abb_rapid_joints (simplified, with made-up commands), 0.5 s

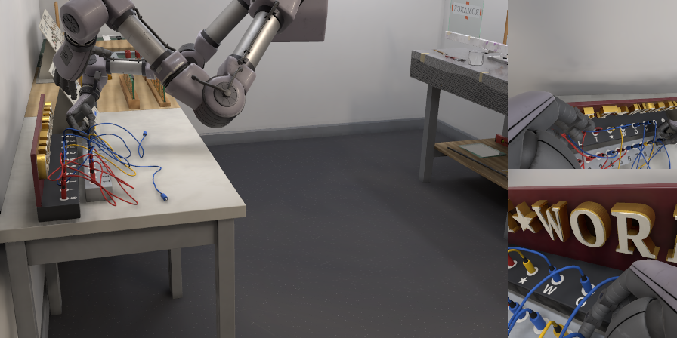R joints 36 8 57 49 -83 -10, 583 -184 78, -42 55 -73, 90 38 -23, 0, tips 14 40 123, 21 54 124, 5 44 72, -11 40 64, -27 37 58. L joints 29 38 112 84 -100 69, 498 250 369, -33 -83 -46, -84 3 55, 96, tips 15 12 123, 26 -105 124, 5 -106 125, -16 -106 122, -40 -102 103. Torso joints 586. Base. Camera 244 1759 648, -8 -94 -34, -100 9 0
T_ROB_R: MoveAbsJ [35.9,7.7,57.1,49.2,-83.2,-9.7], v10, fine, tool0;
T_ROB_R: g_MoveTo 0.0;
T_ROB_R: Set_thumb [14.4,39.8,123.0];
T_ROB_R: Set_index [21.1,54.4,123.9];
T_ROB_R: Set_middle [5.0,43.6,72.1];
T_ROB_R: Set_ring [-11.3,40.1,64.1];
T_ROB_R: Set_little [-27.0,37.4,57.7];
T_ROB_L: MoveAbsJ [29.3,37.7,111.5,84.0,-100.3,68.8], v10, fine, tool0;
T_ROB_L: g_MoveTo 96.0;
T_ROB_L: Set_thumb [15.0,12.0,123.1];
T_ROB_L: Set_index [25.9,-105.4,124.4];
T_ROB_L: Set_middle [5.0,-106.2,125.3];
T_ROB_L: Set_ring [-16.1,-106.3,121.7];
T_ROB_L: Set_little [-39.7,-102.1,103.2];
Set_torso [585.9];
Set_base [0.0,0.0,0.0];

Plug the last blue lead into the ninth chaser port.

T_ROB_R: MoveAbsJ [35.3,7.8,56.4,49.5,-82.3,-10.7], v20, fine, tool0;
T_ROB_R: Set_thumb [18.2,63.0,112.7];
T_ROB_R: Set_index [20.1,32.8,112.6];
T_ROB_R: Set_middle [5.0,43.7,66.2];
T_ROB_R: Set_ring [-11.4,40.2,58.2];
T_ROB_R: Set_little [-27.1,37.4,53.8];
T_ROB_L: MoveAbsJ [29.2,37.9,111.6,84.2,-100.2,68.8], v10, fine, tool0;
